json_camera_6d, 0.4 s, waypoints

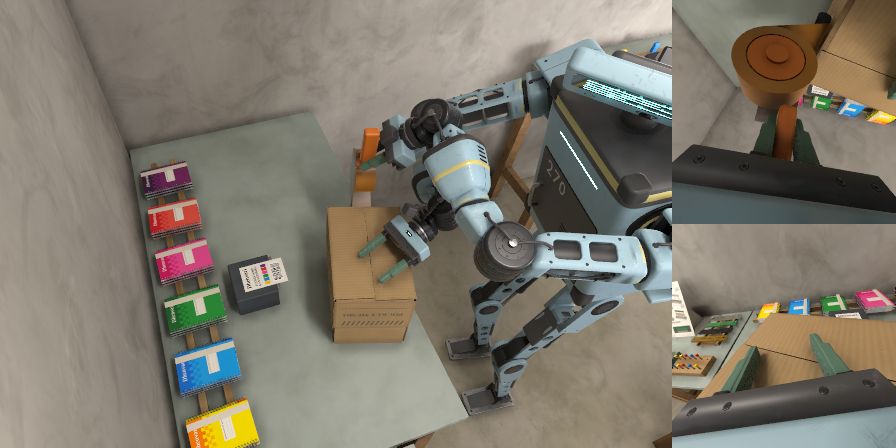R 86 95 1159, -80 60 -6, -54 -68 50, 70. L 68 -148 1176, -74 35 58, 5 88 -47, 22. Base. Camera 1211, 3 -61 -79
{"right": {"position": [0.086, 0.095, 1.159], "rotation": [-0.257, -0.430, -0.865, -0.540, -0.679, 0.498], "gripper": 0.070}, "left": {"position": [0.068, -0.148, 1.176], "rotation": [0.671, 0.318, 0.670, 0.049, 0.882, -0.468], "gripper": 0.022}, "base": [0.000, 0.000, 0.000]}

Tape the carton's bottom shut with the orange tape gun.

{"right": {"position": [0.084, 0.100, 1.166], "rotation": [-0.273, -0.413, -0.869, -0.536, -0.685, 0.494], "gripper": 0.070}, "left": {"position": [0.068, -0.153, 1.156], "rotation": [0.670, 0.308, 0.676, 0.059, 0.885, -0.462], "gripper": 0.000}, "base": [0.000, 0.000, 0.000]}
